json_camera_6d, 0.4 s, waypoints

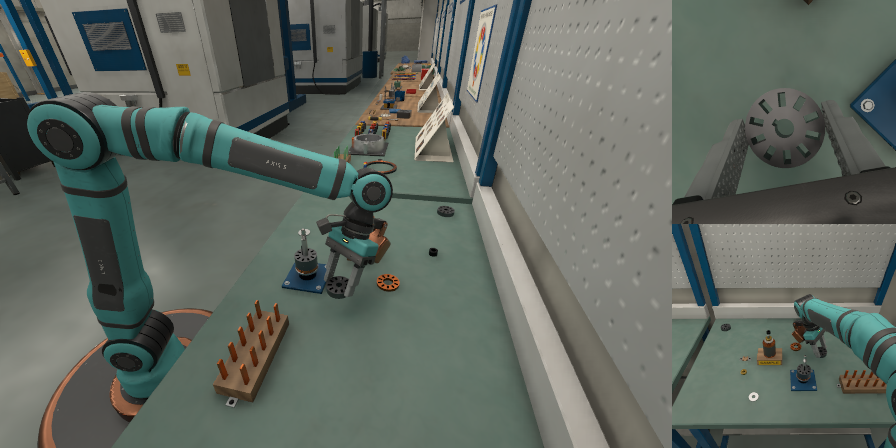R 7 135 690, -28 93 24, -67 -37 64, 59. Camera 555, -3 -85 -52
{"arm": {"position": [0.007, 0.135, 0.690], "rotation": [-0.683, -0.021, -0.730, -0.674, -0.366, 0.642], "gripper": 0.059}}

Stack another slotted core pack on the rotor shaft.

{"arm": {"position": [-0.028, 0.036, 0.680], "rotation": [-0.919, -0.316, -0.234, -0.036, -0.525, 0.851], "gripper": 0.051}}
